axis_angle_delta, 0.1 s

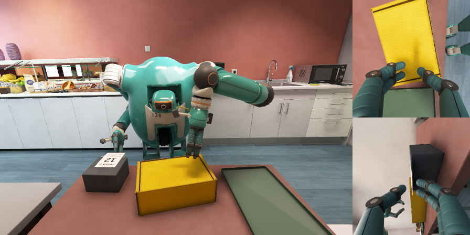R 255 -229 877, 99 12 -3, -3 0 -100, 20, tips 0 -19 146, 12 18 147, -12 18 147. L 446 52 948, 3 -18 -98, -96 26 -7, 24, tips 0 21 146, 12 -20 147, -12 -20 146. Base. Camera 889 -68 1212, -94 15 -31, 17 99 -3

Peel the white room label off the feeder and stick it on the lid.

right position: 1.7 -0.2 -0.2; rotation: 0.24 0.74 -0.64 0.1; gripper: 2.0; thumb: 0.0 0.0 0.0; index: 0.0 0.0 0.0; middle: 0.0 0.0 0.0
left position: 0.0 0.0 0.0; gripper: 2.4; thumb: 0.0 0.0 0.0; index: 0.0 -0.1 0.0; middle: 0.0 0.0 0.0
base: 0.0 0.0 0.0
